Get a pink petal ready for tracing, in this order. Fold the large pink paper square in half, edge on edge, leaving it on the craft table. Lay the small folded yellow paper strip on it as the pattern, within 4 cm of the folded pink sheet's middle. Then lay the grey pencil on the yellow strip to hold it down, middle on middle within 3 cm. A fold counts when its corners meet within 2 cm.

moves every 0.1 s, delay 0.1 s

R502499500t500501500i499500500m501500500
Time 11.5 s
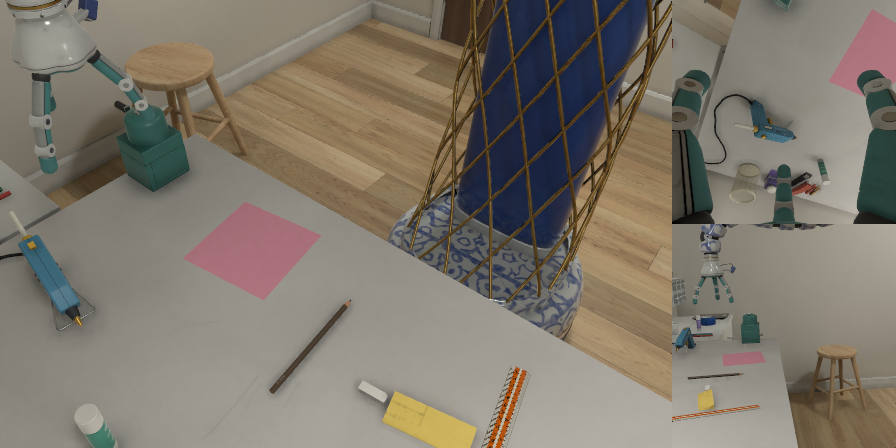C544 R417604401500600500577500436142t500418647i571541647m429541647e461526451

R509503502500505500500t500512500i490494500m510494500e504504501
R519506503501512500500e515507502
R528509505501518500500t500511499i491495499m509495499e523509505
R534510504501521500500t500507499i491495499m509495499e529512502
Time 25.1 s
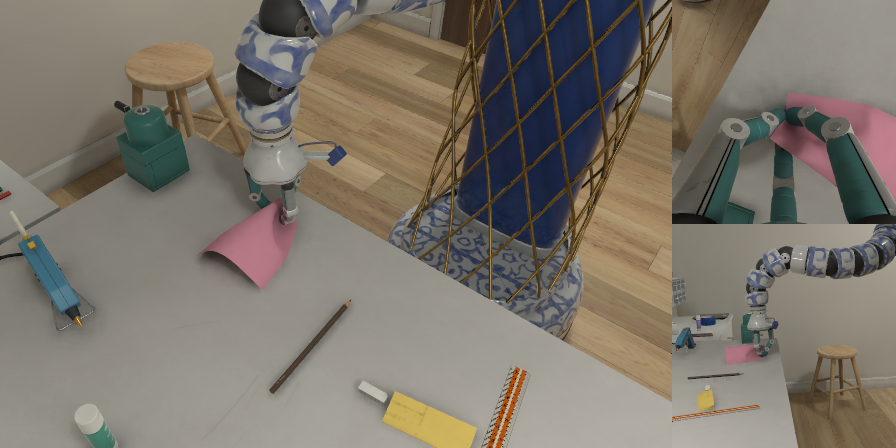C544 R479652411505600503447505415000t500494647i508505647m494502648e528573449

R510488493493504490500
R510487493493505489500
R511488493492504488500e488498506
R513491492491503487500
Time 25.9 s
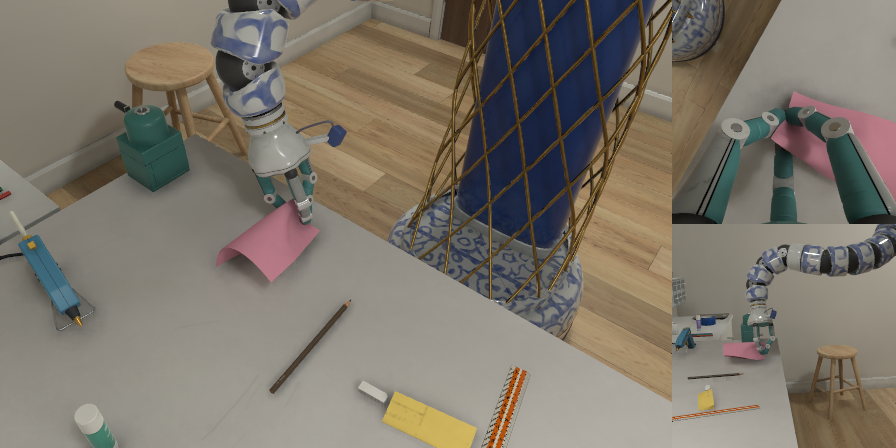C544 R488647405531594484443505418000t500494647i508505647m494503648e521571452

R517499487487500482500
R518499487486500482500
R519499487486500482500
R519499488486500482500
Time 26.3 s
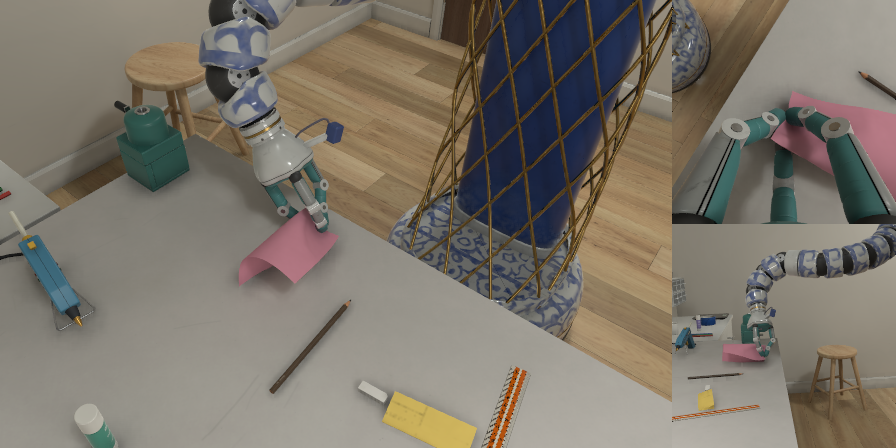C544 R495647400550581469444504417000t500494647i508505647m494503648e512574458

R519500488487500482500
R520501487487500482500
R519501487486500482500
R520501487486500482500
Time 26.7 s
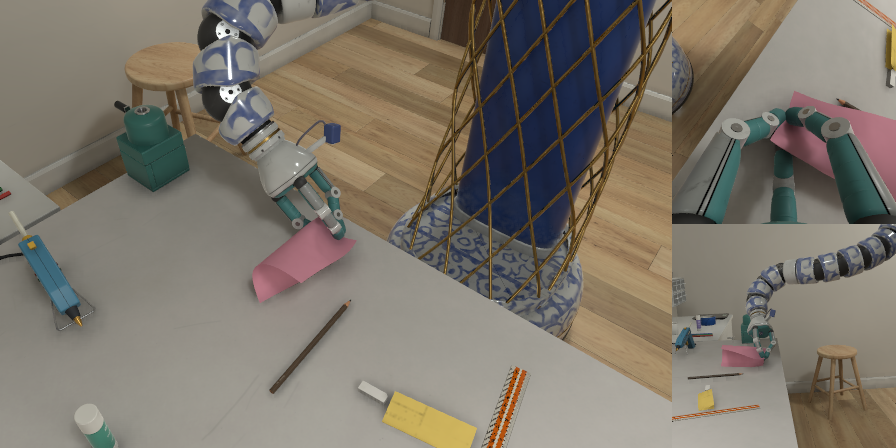C544 R501647395565564459445503417000t500494647i508505647m494503648e503580464

R519500488487500483500
R514499493491501487500
Re484512513
R503500500
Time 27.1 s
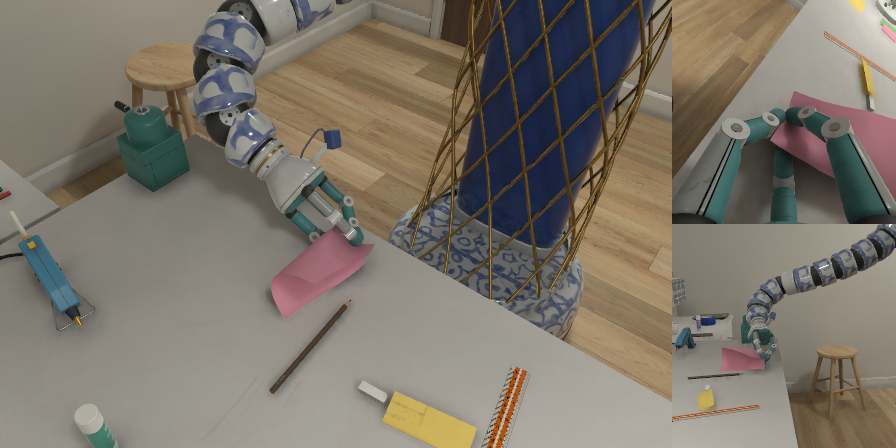C544 R506646392573549453445502416000t500494647i508505647m494503648e494584470

R503500500499500499500
hold
hold
hold
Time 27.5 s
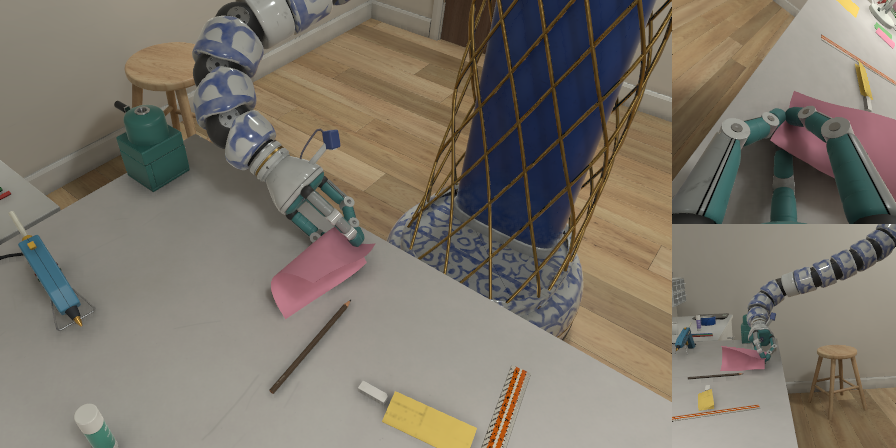C544 R506646392574547452445502417000t500494647i508505647m494503648e493585471

hold
R502500500
hold
R502500500
hold
R502499500
hold
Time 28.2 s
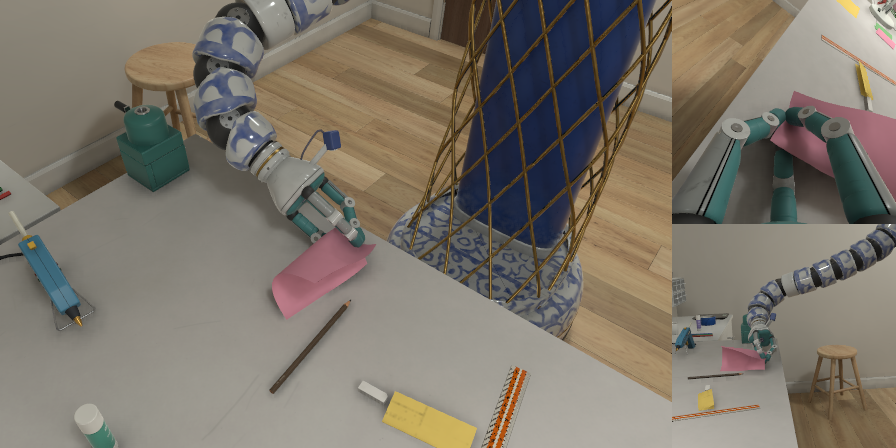C544 R506647392574547452445502417000t500494647i508505647m494503648e493585471

hold
R499501502
R496503504
R494505505
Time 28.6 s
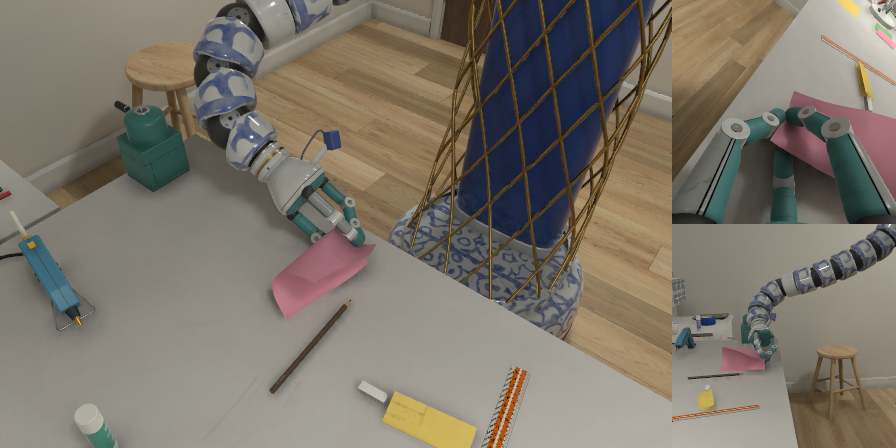C544 R506647392574547452445502417000t500494647i508505647m494503648e492586472

R493505505
R492504505502500503500
R492503505504500506500
R494502505506500509500
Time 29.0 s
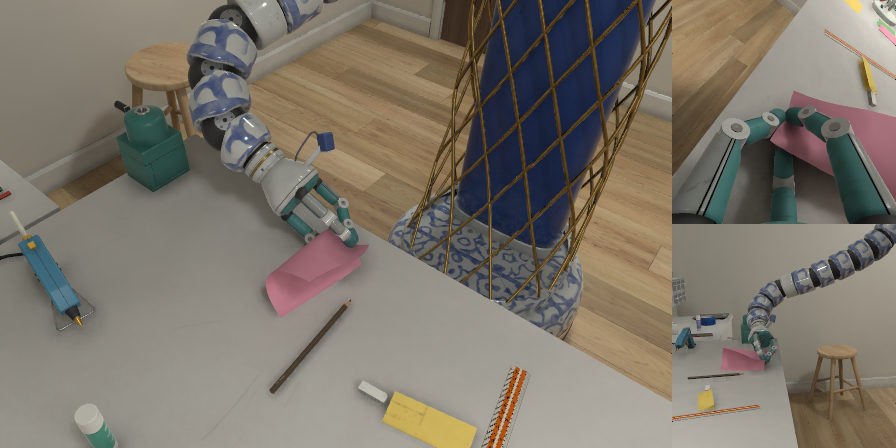C544 R504649393574549453445502417000t500494647i508505647m494503648e489586474

R494502505507501510500
R496503505508500510500
R494503506508501510500
R494503506508500510500
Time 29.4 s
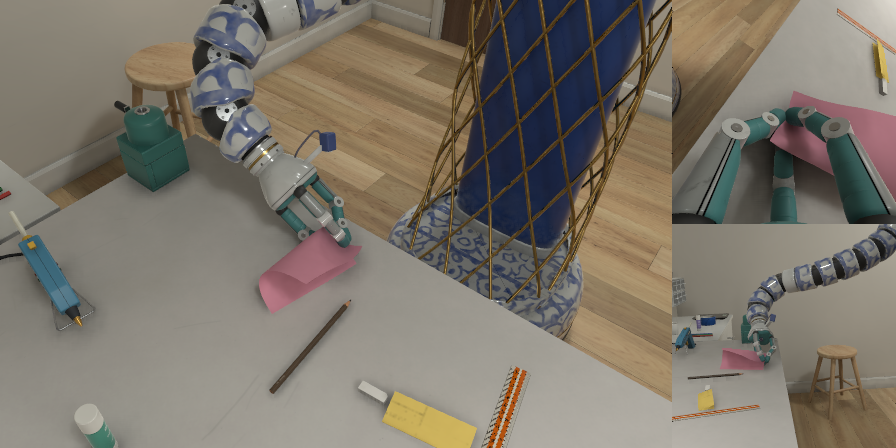C544 R501650395567561457444503417000t500494647i508505647m494503648e499583467

R495502505508500510500
R498501503510499512500
R499500502512499515500
R501499501514499517500
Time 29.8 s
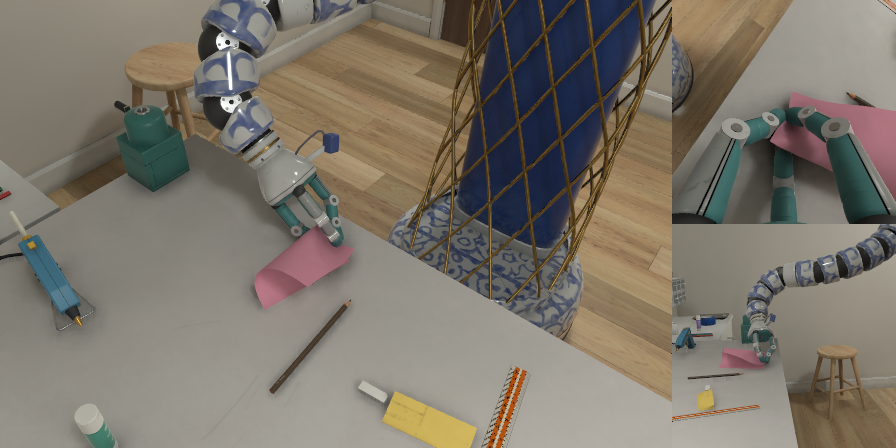C544 R499651397558573464444504417000t500494647i508505647m494503648e506579461

R501499500514499518500
R501499500515499518500
R501499500515499518500
R500499500515500518500
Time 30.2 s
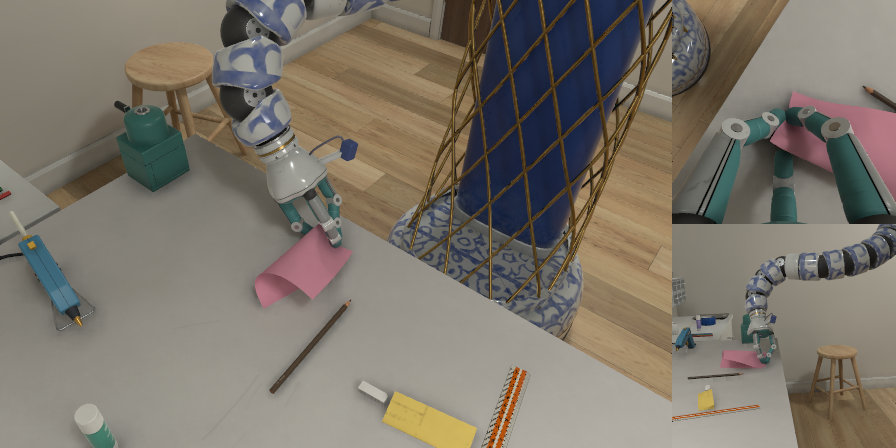C544 R498652398543588478444507417000t500494647i508505647m494503648e517574454

R501499500515500518500
R501499500515499518500
R501500500515499518500
R501500500515499518500
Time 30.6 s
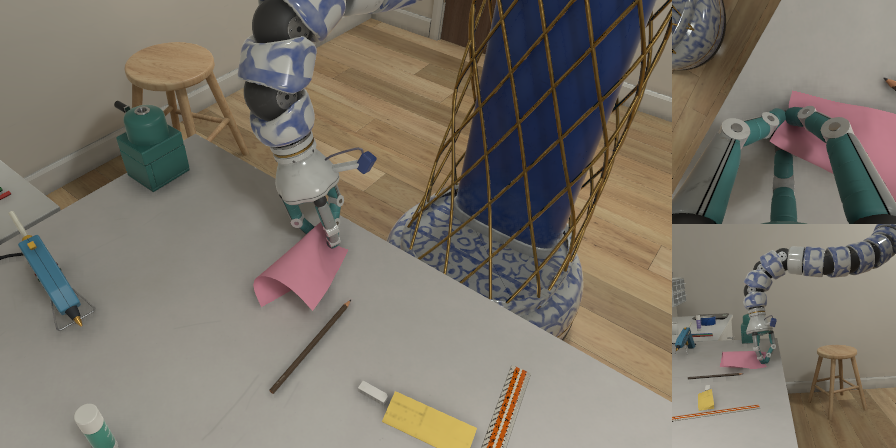C544 R497652398525597494443509418000t500494647i508505647m494503648e526572448

R501500500514500517500
R501500499514500516500t500515491i481489488m520489486
R501500498513500513500t500517491i479488487m521488485
R502501498513500511500
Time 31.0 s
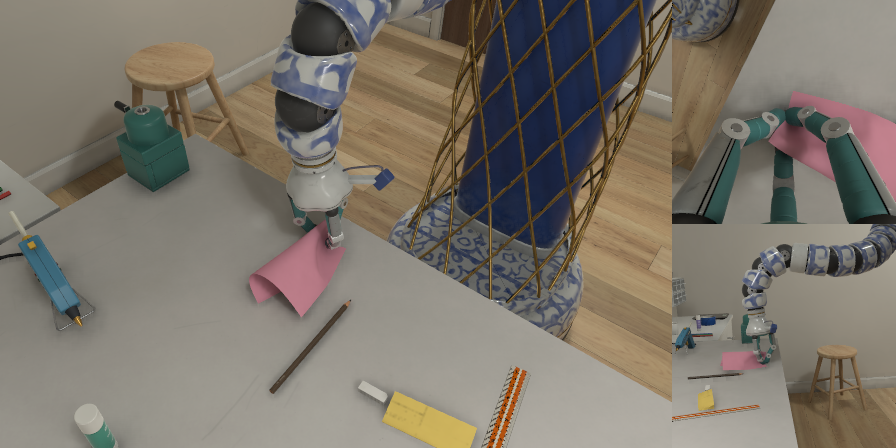C544 R497652398509599507442511420000t500494647i508505647m494503648e532571444

R502501499512500510500t500517490
R502501499509500507500
hold
Rm522489485
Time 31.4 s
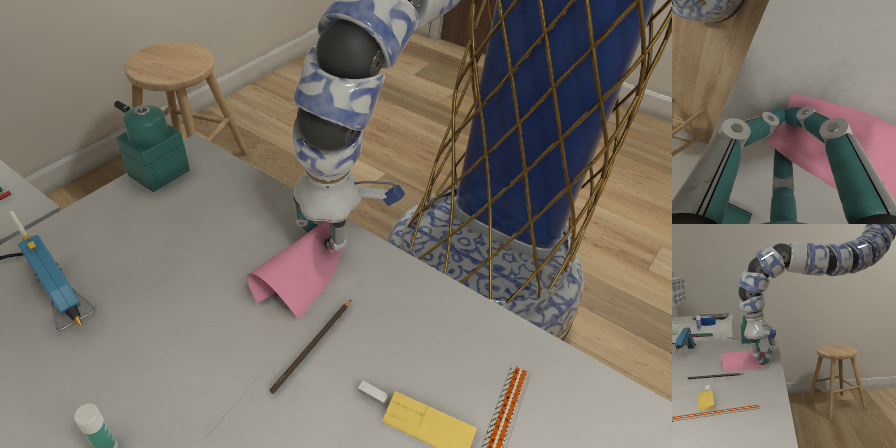C544 R497652398499598520440515421000t500494648i507504647m494502648e532570439

hold
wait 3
R501501504t500514491i483490488m519490486
R499501506500500500500t500500496i496497495m505498494
R499501507t500483499i512507499m487509498
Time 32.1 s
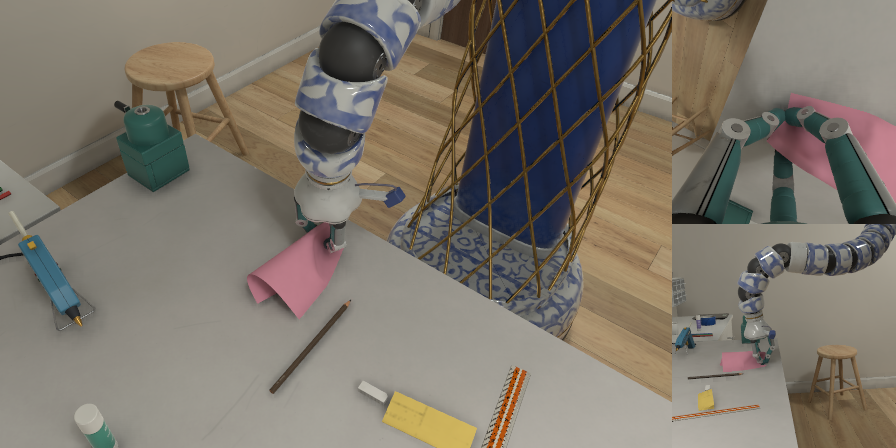C544 R497652398498598520440515421000t500494648i507504647m494502648e532570439

R499500507499501500500t500477499i519511500m480513499
R500499506499506501500t500478501i522513501m478515500
R501499505499512501500t500488500i520511501m486509501
R503500505499517501500i516509501m495504500
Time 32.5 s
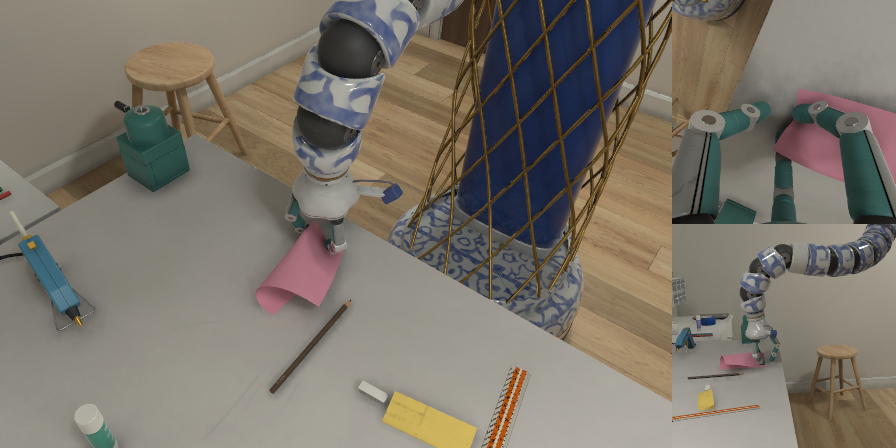C544 R496652400498598520439514422033t500473646i519511645m478512646e534571440

R503500505499519501500i513508501
R504500505500519501500i510506502m501499500
R504500504500519501500i509505503
R504500504500519501500
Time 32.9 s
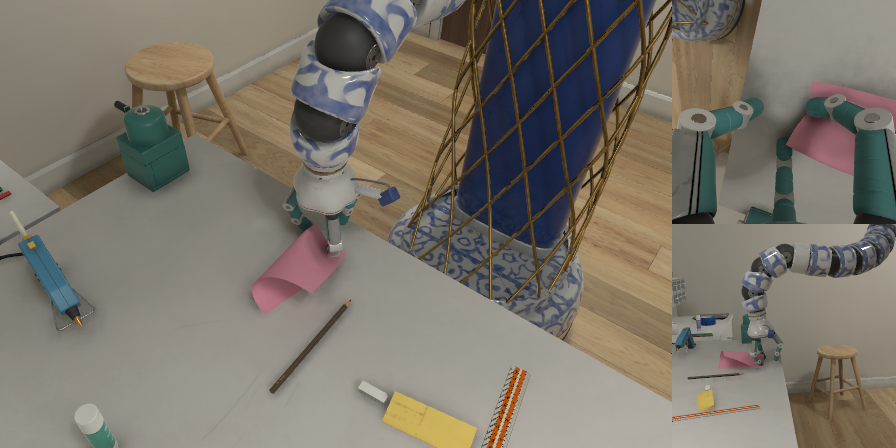C544 R497652402501598519424513436048t500469646i529517644m473516646e535572441

R503500504500520501500i505503504
R504501505500520501500i504503504
R504501504500520501500i502502503
R505502503500519501500i500502503
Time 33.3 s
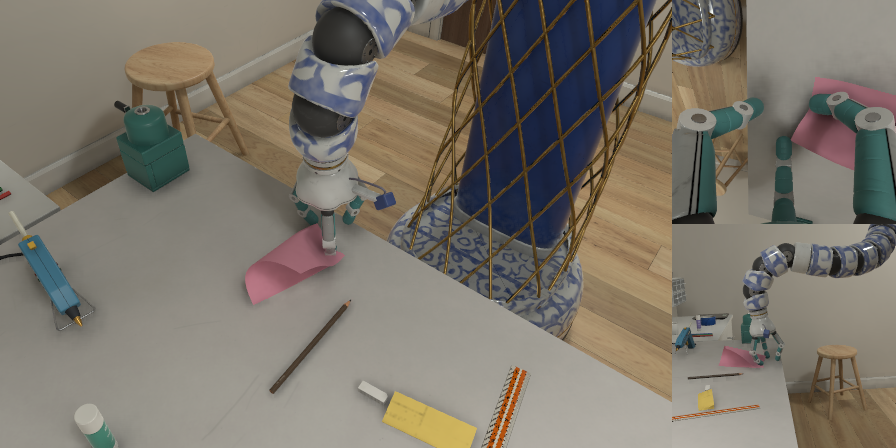C544 R498651403504598517412512454049t500469646i533517646m474515646e535572442

R505503502500518501500i498502502
R505503502501514501500i497502502
R503503502i496502501
Ri496502501
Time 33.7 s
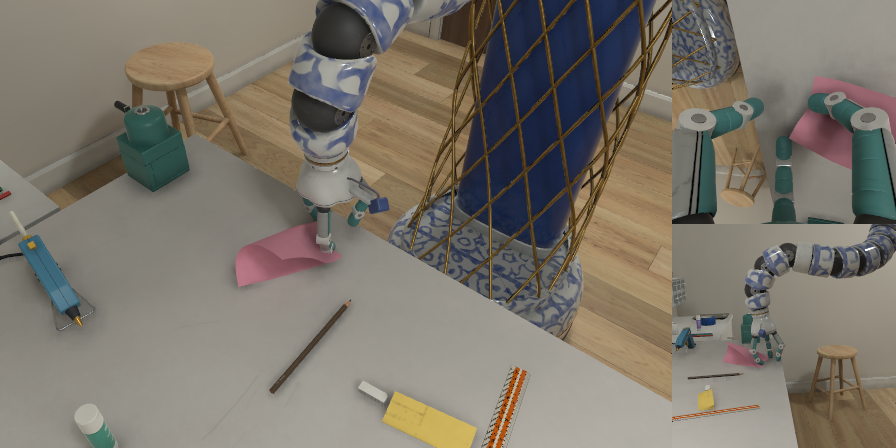C544 R499651403506599515405510472048t500469646i531516647m474515646e536572443

hold
Ri498501501
hold
hold
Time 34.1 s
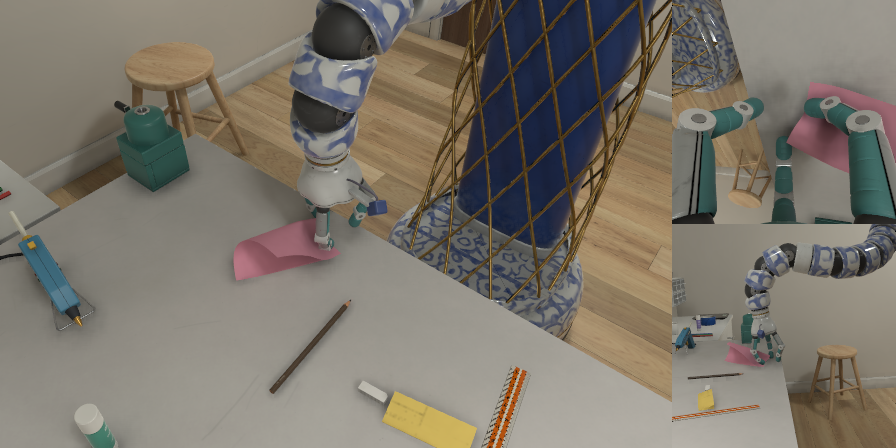C544 R499651403506599516404510475045t500469646i525516647m474515646e536572443

hold
R502501499506499502500
R503500498512499504500i503501500
R503499497516498506500
R502498497518497507500
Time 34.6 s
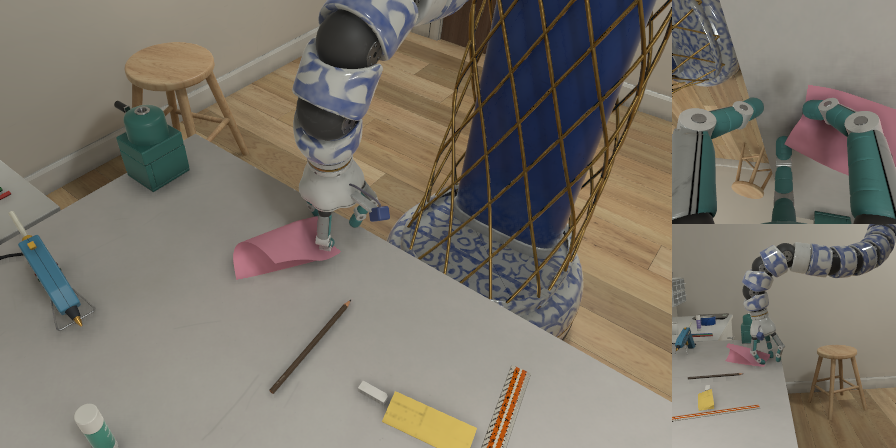C544 R500651403503597523404509475044t500469646i523516646m474515646e535572441

R502498498518495508500i505501501
R501497498518493508500
R501498499515490508500i506501502e482484476
R499498500512487507500i506501502e483481481
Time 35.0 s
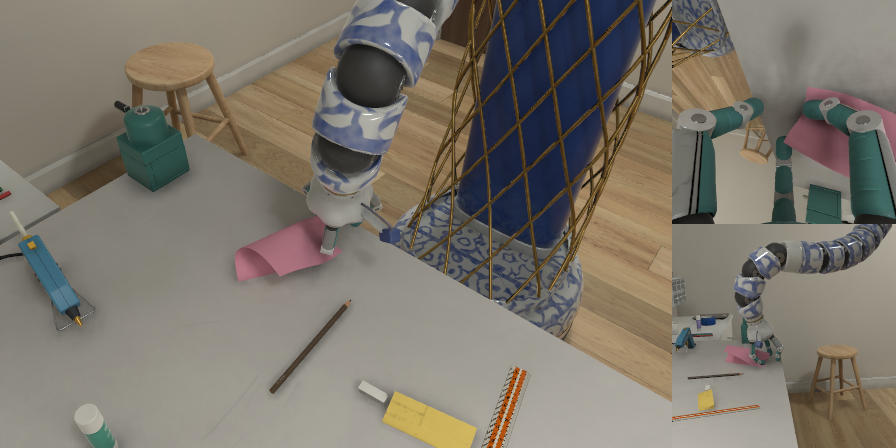C544 R500650402493591541405506470044t500469646i524515646m474515646e529568433

R500499501508484505500i506502502e483478488
R498500501505483503500e480476493
R499500502503487502500
Ri507502502
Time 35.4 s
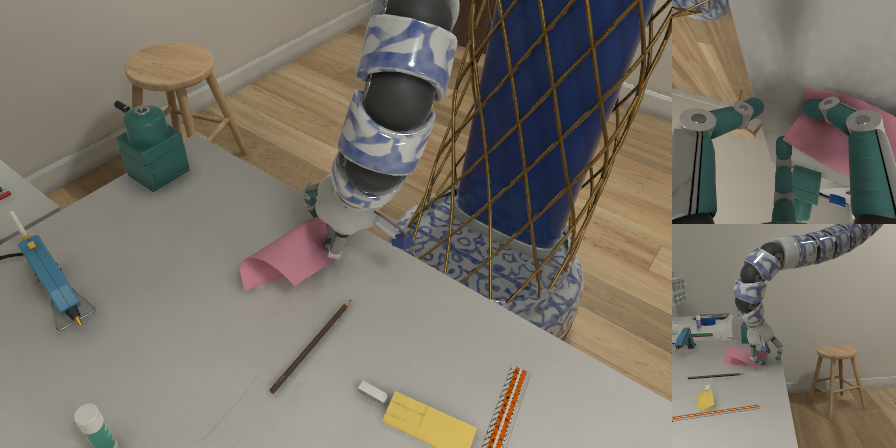C544 R499650402479586547411503455044t500469646i525515646m474515646e524561428

R500501501500497500500
R501501501
hold
hold
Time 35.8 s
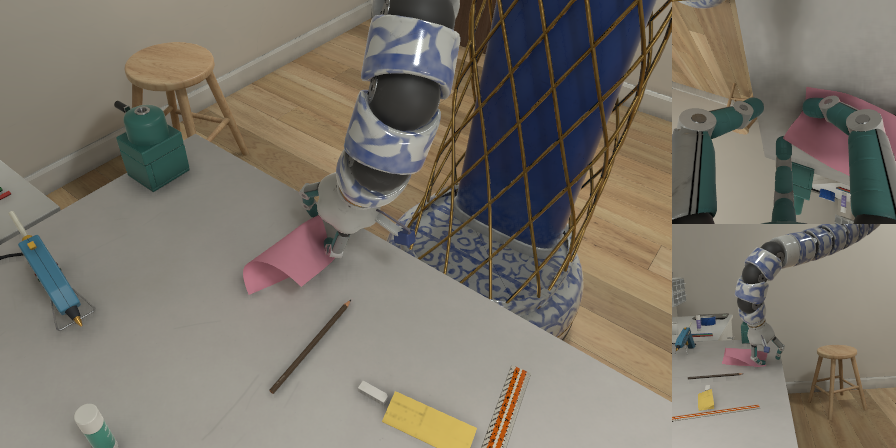C544 R498649403477585547413503451045t500469646i526515647m474515646e522559428

hold
Ri507503501
Re504505500
Re509509500
R502501500i506504502e513512501
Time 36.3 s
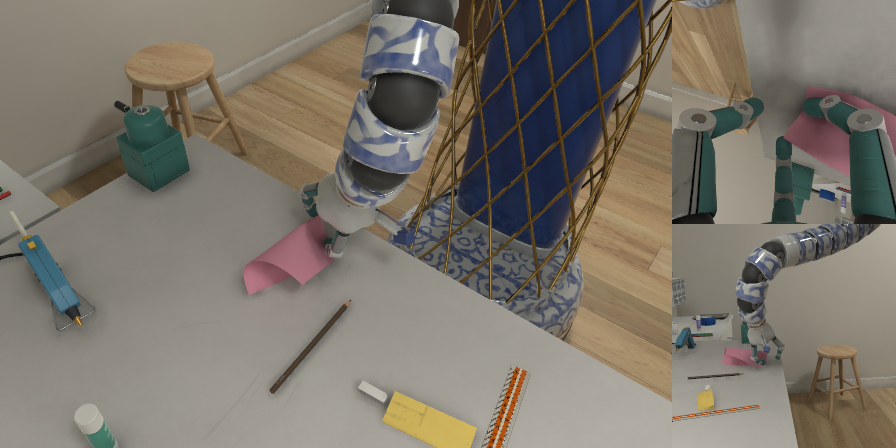C544 R498649403477585546413503451045t500469646i527515646m474515646e522559428

Re515513501
Re516514501
Re516513501
Ri507503502e515513500
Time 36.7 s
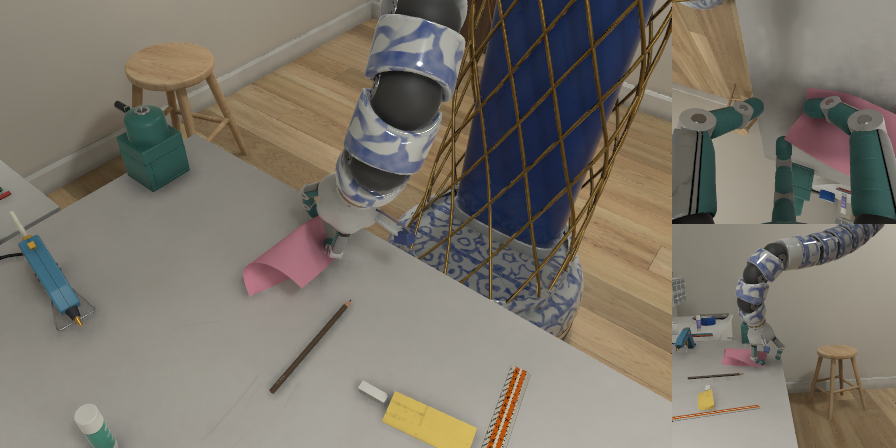C544 R498650402477586546413503451045t500469646i526515646m474515646e526562429

Re515513500
Rt500496500i511505502m496503500e514513499
R502501504t500484500i524512500m486509500
R501500505500499501500t500473500i538520497m476514500e508504505
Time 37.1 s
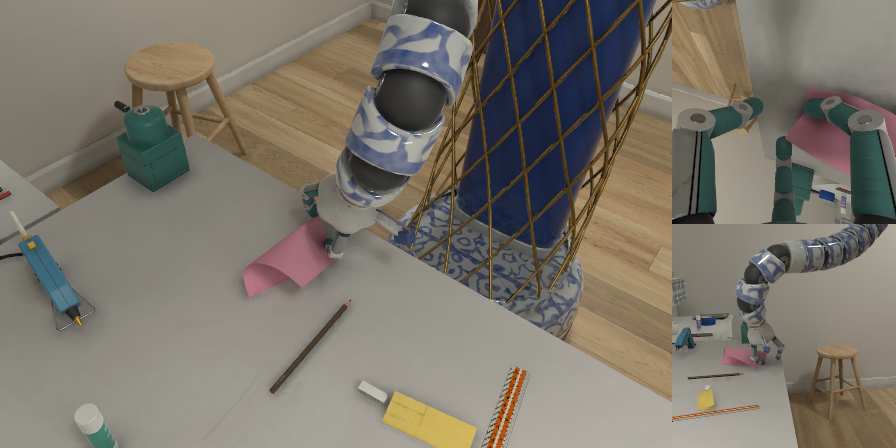C544 R499649402477586546413503451048t500467646i526516646m472516646e531566429

R501499506t500476500i543522495m478513500e506501506
R500499505500498501500i544523495m485508500e505500506
R500502505500494500500i543521493
R499503505500489500500i541519492
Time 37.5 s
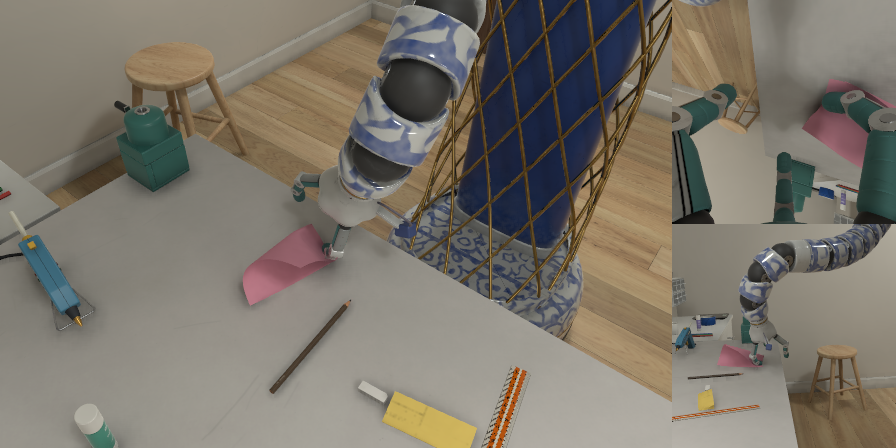C544 R498648404475586545414502449095t500441646i542527645m449529647e535567431

R498503505501485501500i540518492
R498503504503483502500i540517491
R498504504504482503500i537514492e528513510
R497504503505481503500e528515510
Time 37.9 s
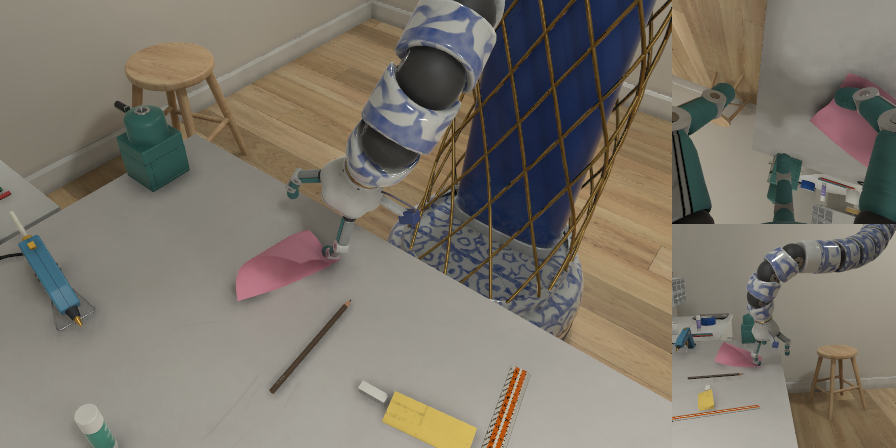C544 R497647405468586540423500437104t500440646i550534644m448530647e542568435

R497504503505481503500i533510493
R497504504505481504500i531508493
R497505503505481504500i529506493
R497505502505481504500i527504494
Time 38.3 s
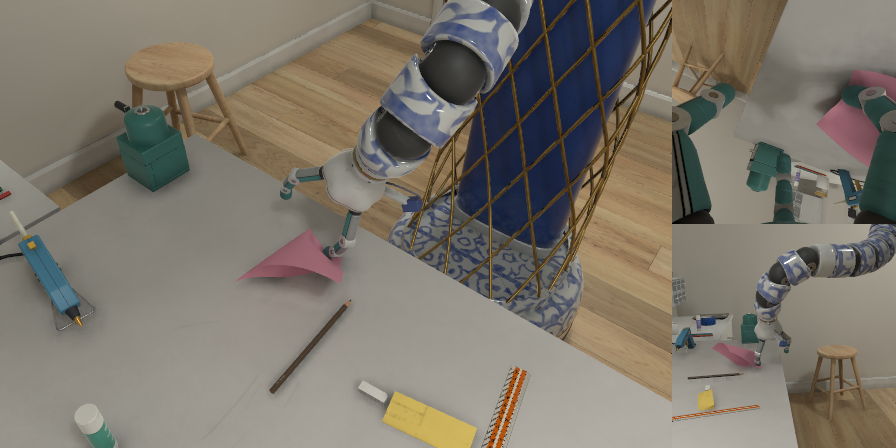C544 R495646406455584531439497421108t500440646i555538645m448530647e556572441

R497504503506481504500i526503494
R497504502506480505500i524501495
R495503502505481505500i522499496
R495503503505481505500i520497497e521518517
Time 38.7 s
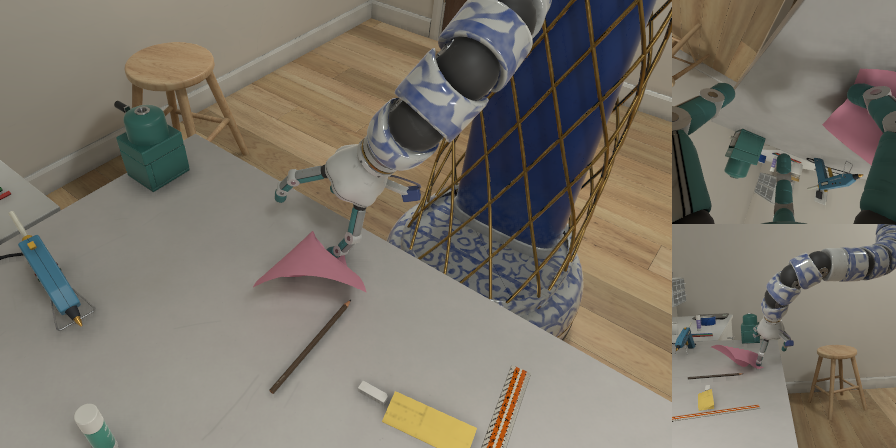C544 R493645406447581524455497411111t500440646i558541644m448530647e562574444

R495503503505481505500i518495498e520519518
R495503502505480505500i515492499e517516518
R495503501505480506500i513489499e516513518
R497504501505480506500i511487500e516511518
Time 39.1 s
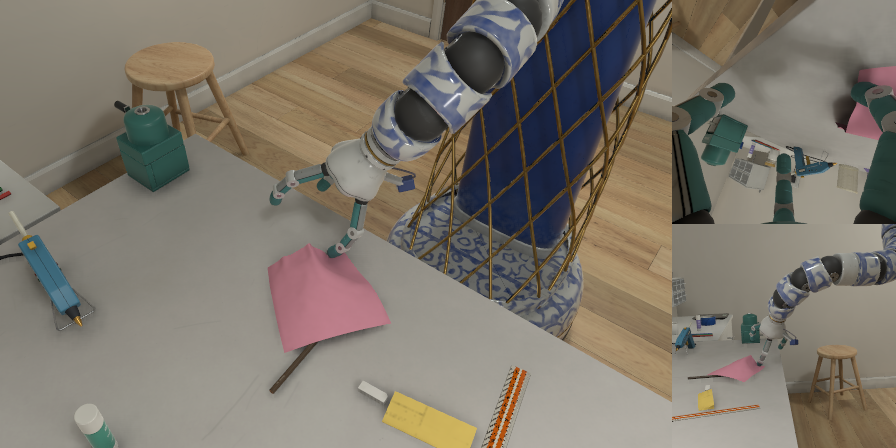C544 R491644405440579512474495403113t500440646i561542645m448530647e569578450

R497504501504481506500i510483500e515515520
R497504501504481506500i507483500e512518521
R497504500504485505500i508483500e507517516
Ri507483499
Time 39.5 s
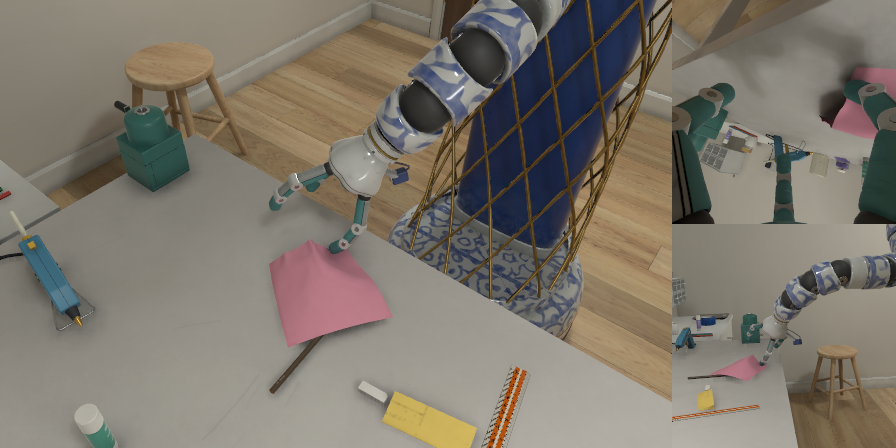C544 R490644404435576499495495400108t500440646i558534646m448530647e574580456

Ri508486499
Ri507488499
R498504504i508491499
Ri509492499
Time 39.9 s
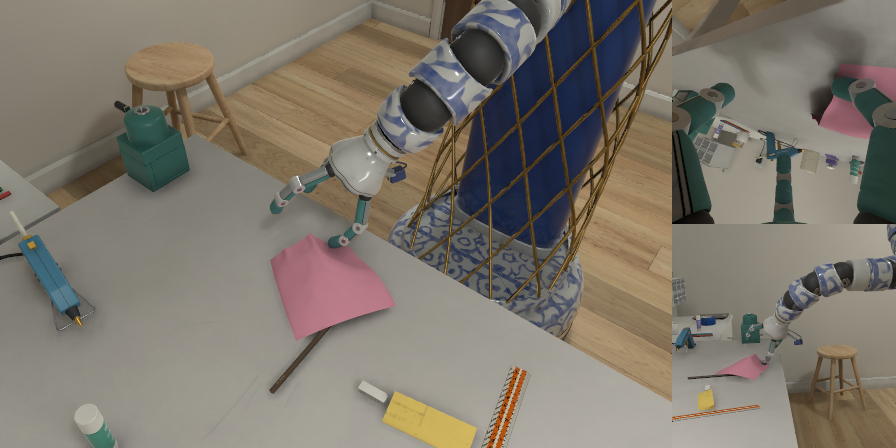C544 R490644403434575497500496400103t500440646i555524646m448530647e575582459

R498503504502500502500i508496499
Ri507498500
Rt500507500i495499500m506497500
R495503506t500512500i487500500m510494500
R491503509i486501500m510494500
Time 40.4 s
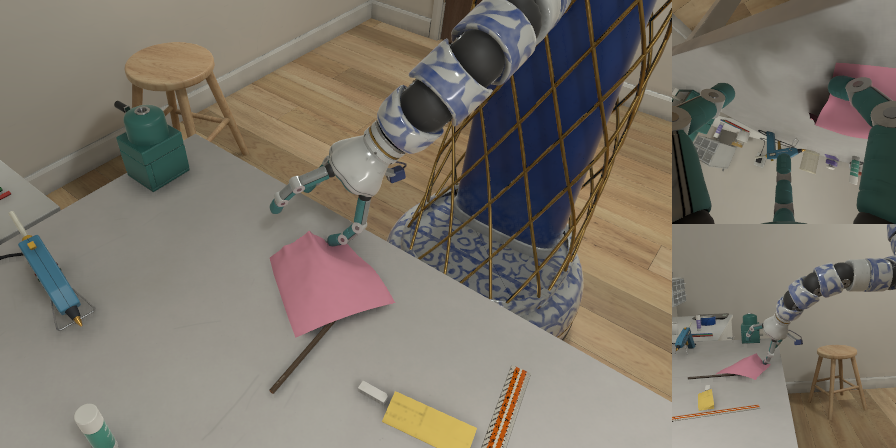C544 R489644404434575497500497400098t500444646i552522646m450529647e575583459

R486500513t500508500i487499500m510494500
R482498517t500504500i494500500m509495500
R477498521t500503500i495498500m504498500
R473499525t500504500i496498500m504498500
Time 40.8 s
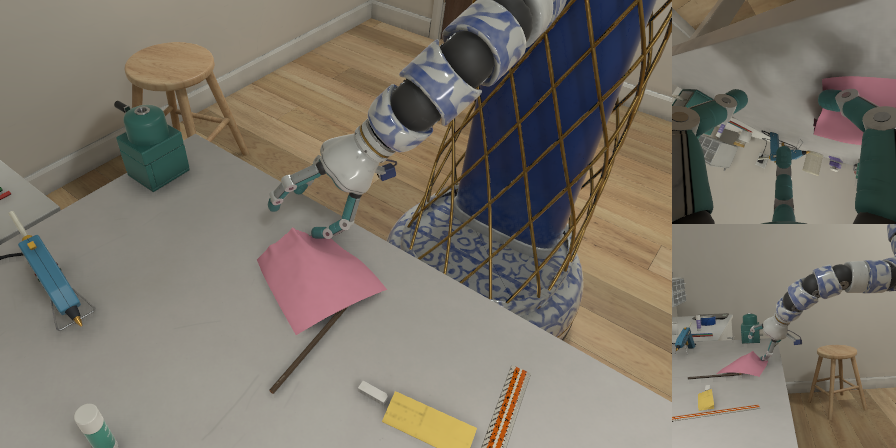C544 R484645408433574498500498400074t500454646i539522646m462522647e573584460

R470500527t500505500
R469499527t500505500
R471498524i495497499m506497499e489499504
R476499520t500501500i499499500m502499500
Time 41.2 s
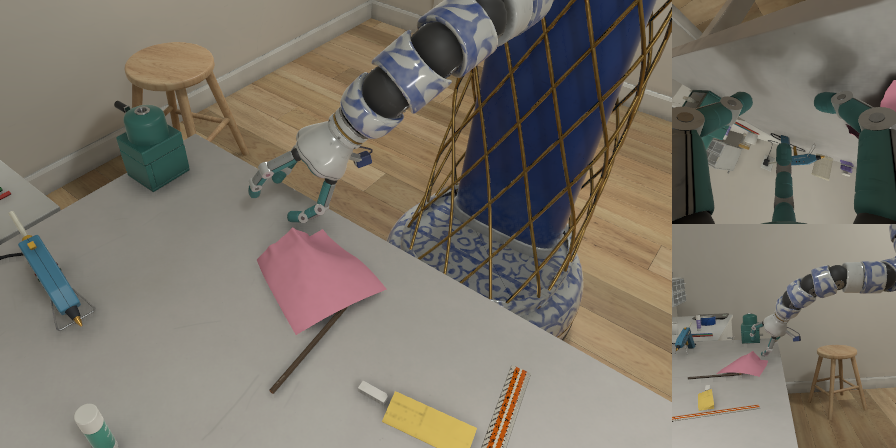C544 R476645415433574498500498400067t500458647i536520646m464521647e571585462

R483500516i500501500m500500499
R488498513m498501500
R493492508i501501500e497501503
R496485504500501499500e496500501
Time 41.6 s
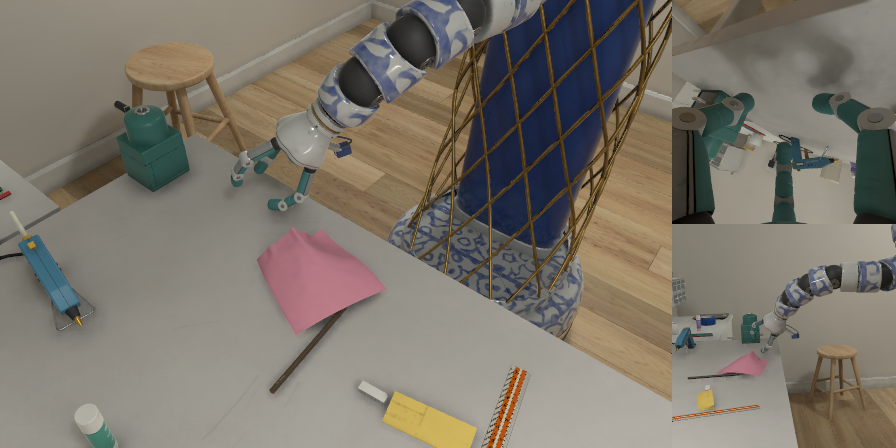C544 R469645421433574498500498400064t500459647i534520646m466520646e568584463

R498483501500502493500e490491493
R499484499499503486500e480484485
R500486497499504482500e473480480
R500486496499504480500e468477477
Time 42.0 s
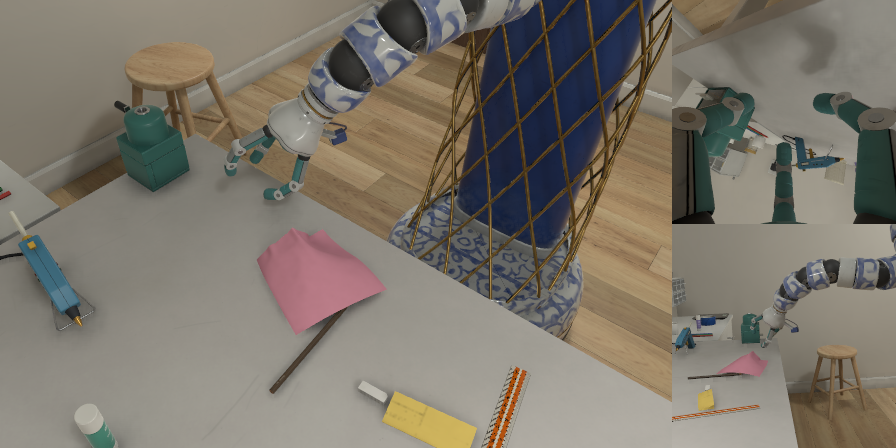C544 R467640422438578499499498400065t500459647i535520646m465520646e565582462

R499486496499504479500e464476477
R499487497500504478500e460479479
R499486498500504478500
R498486497500504478500
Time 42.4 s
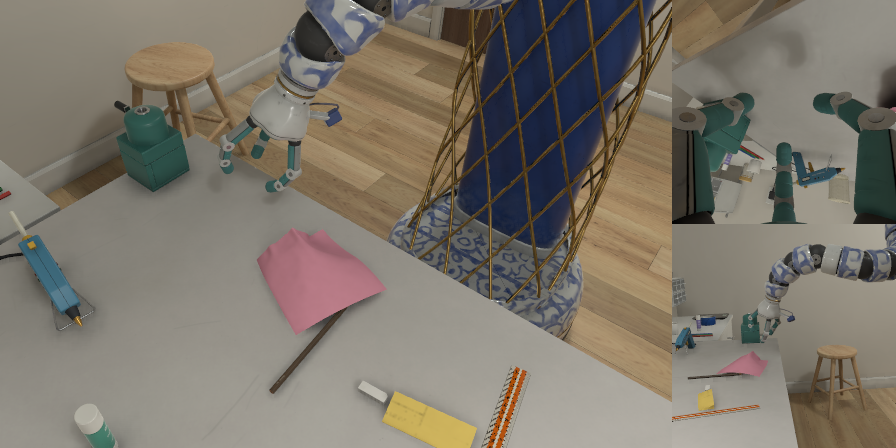C544 R468637421457590501493498400065t500459647i535520646m465520646e555575455

R499487498499504478500
R498487498499504478500
R498486498499505478500
R498487499500504480500
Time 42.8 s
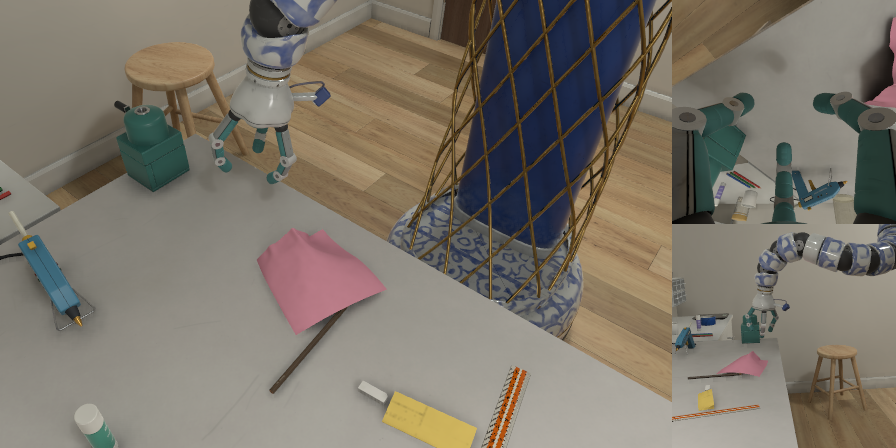C544 R468633420480598501489499401065t500459647i535520646m465520646e541568449

R499491500500503486500
hold
hold
hold
